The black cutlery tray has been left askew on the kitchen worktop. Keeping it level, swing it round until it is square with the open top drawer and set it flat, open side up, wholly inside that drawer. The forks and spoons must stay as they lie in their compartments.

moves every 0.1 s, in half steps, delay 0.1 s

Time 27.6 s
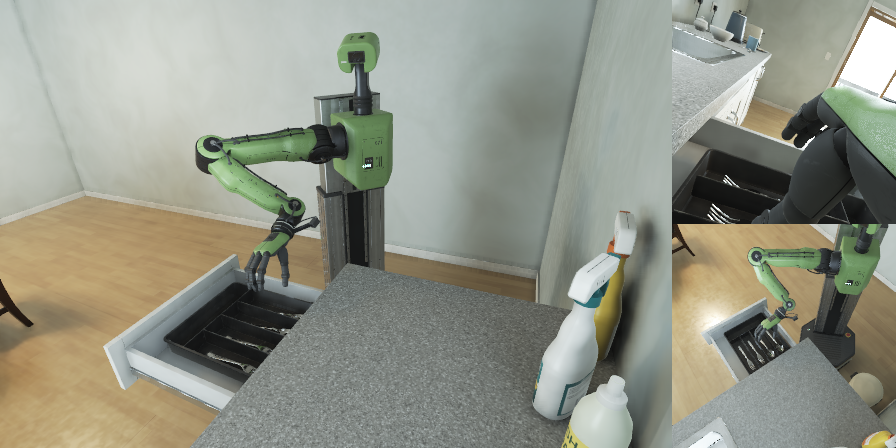C526 R451636444498587451448457426081t516499624i521595625m504595625r487596622e407566509

done
